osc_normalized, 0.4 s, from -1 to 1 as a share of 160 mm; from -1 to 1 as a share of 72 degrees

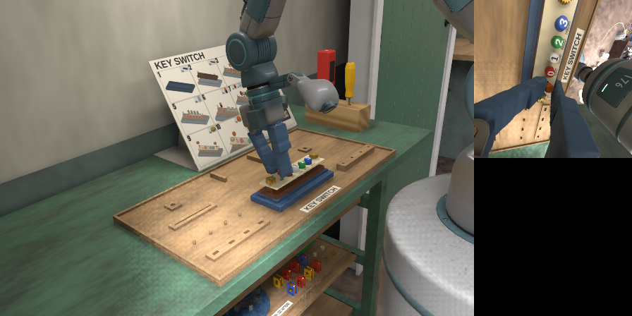R 423 109 78, -29 -11 -95, -89 -33 31, 13. Camera -243 485 442, 85 -35 -40, -41 -91 -6

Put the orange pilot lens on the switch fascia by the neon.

[0.000, 0.001, -0.057, 0.000, 0.000, 0.000, 0.93]
